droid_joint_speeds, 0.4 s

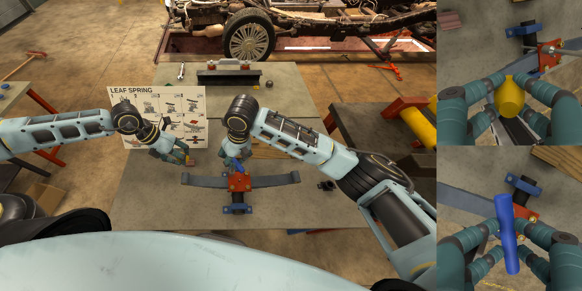R joints 59 14 -73 100 61 -103 131, 394 15 274, 0 0 -100, 61 -79 0, 11, tips 18 -17 131, 19 11 130, -19 15 131, -19 -13 130. L joints 68 80 -90 128 -88 52 -49, 365 194 268, 6 -47 -88, -2 -88 47, 6, tips 19 11 130, 19 -12 129, -19 -11 130, -19 11 129. Torso joints 892. Base. Head 12 57. Camera 123 16 774, 53 11 -84, 20 -98 0

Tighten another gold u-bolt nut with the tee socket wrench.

[0.04, -0.01, 0.05, 0.03, 0.06, -0.08, 0.36, 1.00, 0.000, 0.000, 0.000, 0.000, 0.000, 0.000, 0.000, 0.000, 0.000, 0.000, 0.000, 0.000, 0.00, 0.00, 0.00, 0.01, 0.00, 0.00, 0.00, 1.00, 0.000, 0.000, 0.000, 0.000, 0.000, 0.000, 0.000, 0.000, 0.000, 0.000, 0.000, 0.000, -0.002, 0.000, 0.000, 0.000, 0.00, 0.00]
